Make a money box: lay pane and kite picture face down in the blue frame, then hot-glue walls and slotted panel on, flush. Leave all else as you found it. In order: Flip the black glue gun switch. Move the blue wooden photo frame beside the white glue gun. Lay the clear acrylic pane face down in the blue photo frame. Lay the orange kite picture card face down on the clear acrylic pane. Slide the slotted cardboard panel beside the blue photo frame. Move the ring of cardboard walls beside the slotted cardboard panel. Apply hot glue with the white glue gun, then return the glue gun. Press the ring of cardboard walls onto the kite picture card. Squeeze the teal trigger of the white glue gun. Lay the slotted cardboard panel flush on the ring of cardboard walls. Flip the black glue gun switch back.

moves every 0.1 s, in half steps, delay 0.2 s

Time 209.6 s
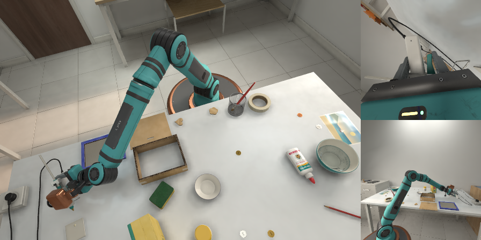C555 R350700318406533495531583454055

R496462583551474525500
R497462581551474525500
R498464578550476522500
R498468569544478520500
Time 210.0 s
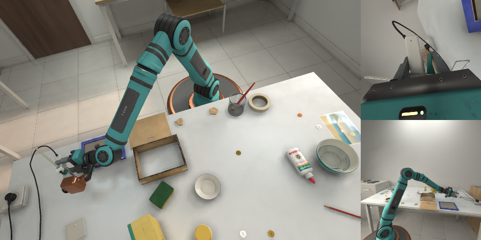C555 R349693333403520486521597490055

R498476558537482517500
R499502538524490510500
R499522520512496505500
R501526506
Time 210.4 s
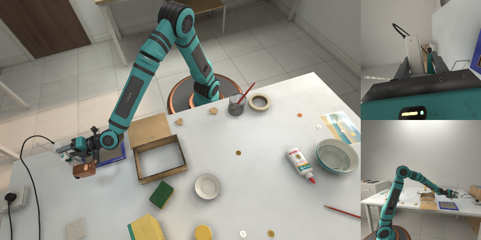C555 R348689344403514478510598517055

hold
hold
hold
R501496502
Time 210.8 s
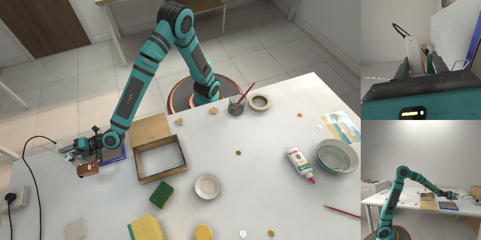C555 R348693345403513478509598519055

hold
R506498504500500500490
R523498511500500500490
R547498519498500501490
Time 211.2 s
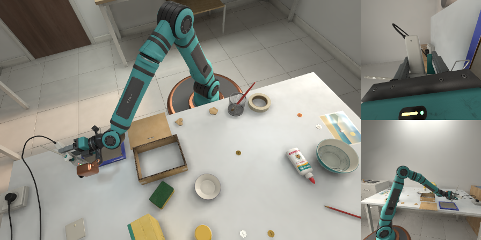C555 R348693345403514478509598519052

R578498528498500501490
R602498535500500500490
R616496542500500500490
R619496540500500500490
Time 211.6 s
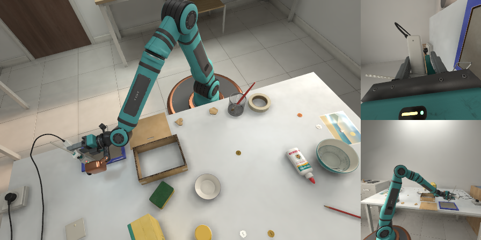C555 R361694350403513478509598519049

R616496538
R601498532
R565498521
R527498510
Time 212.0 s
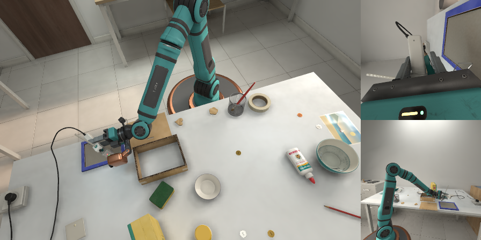C555 R382694356403513478509598519048

hold
hold
hold
R504496500500500500507
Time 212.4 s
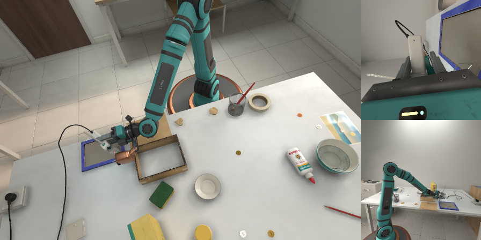C555 R386694357403513478509598519047

R505496497
R505496497498500501507
R502496499498500501507
R501496502500500500507
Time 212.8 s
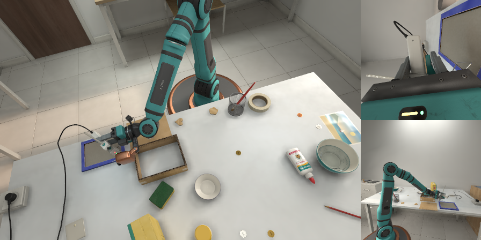C555 R386694357403514478509598519052

hold
R504496503500500500507
R503496501
R503496501498500501507
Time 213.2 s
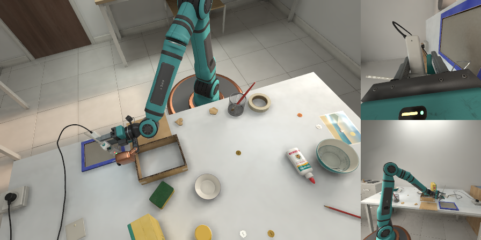C555 R386694357403514478510598519054

R501496502
R501496502500500500507
hold
hold
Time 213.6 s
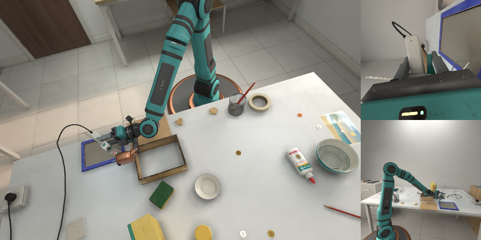C555 R386694357403513478509598519054

R495498525498500501490
R487498551
R476498586500500500490
R469496607500500500490
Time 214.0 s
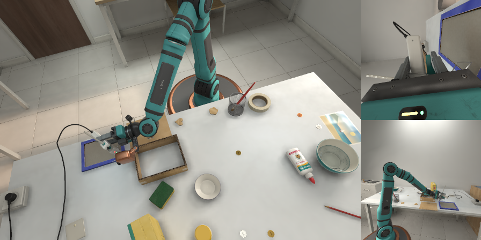C555 R385694361403513478509598519051

R466496620500500500490
R466496621500500500490
R468496616500500500490
R470496603
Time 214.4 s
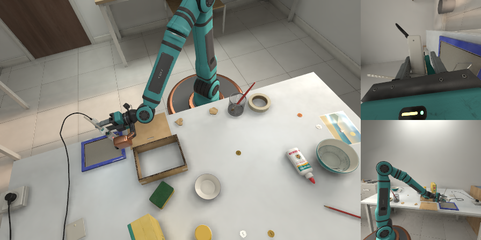C555 R378694382404514478509598519048

R482498569
R492496530
hold
hold
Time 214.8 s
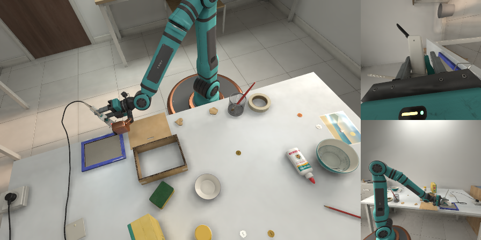C555 R374694396404514477509598519047

hold
hold
R504496498498500501507
R506496495
R504496496500500500507
